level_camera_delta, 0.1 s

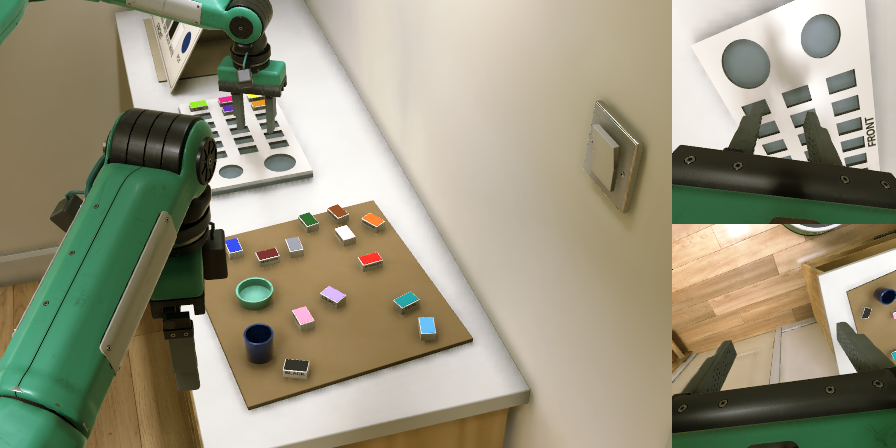R -150 646 651, 0 100 0, -13 0 99, 110. L -152 902 1438, 0 100 0, -98 0 21, 45. Camera 974, -1 62 79, 100 1 0

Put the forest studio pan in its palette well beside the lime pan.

R500500500500500500500 L527500438500530500500
